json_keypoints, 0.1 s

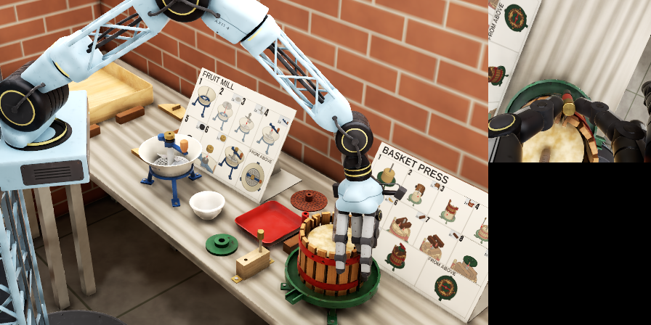R 794 -365 206, 16 -19 -97, -63 -77 5, 12, tips 0 -20 175, 30 100 174, 0 15 178, -30 97 176. Base. Camera 278 -1556 1218, 16 83 -53, 98 -18 0
{"arm": {"points": [775.2, -341.8, 322.0, 804.1, -352.7, 204.9, 784.0, -377.1, 206.5], "thumb": [0.0, -19.8, 174.9], "index": [30.3, 100.2, 174.4], "middle": [0.0, 15.1, 177.5], "ring": [-30.3, 97.0, 175.8]}, "base": [0.0, 0.0, 0.000]}

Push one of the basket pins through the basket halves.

{"arm": {"points": [775.5, -341.8, 322.6, 805.4, -351.4, 205.4, 783.1, -378.5, 207.2], "thumb": [0.0, -22.1, 174.9], "index": [30.3, 99.9, 174.6], "middle": [0.0, 16.9, 176.9], "ring": [-30.3, 97.3, 175.7]}}
